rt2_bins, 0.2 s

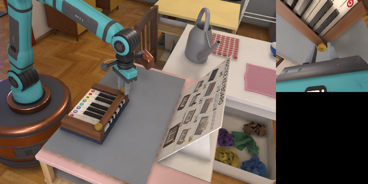R 774 -33 89, 0 0 -100, -91 41 0, 36. Camera 1153 -713 731, -32 70 -64, 88 47 8

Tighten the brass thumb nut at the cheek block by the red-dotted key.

0 128 128 128 128 128 208 172
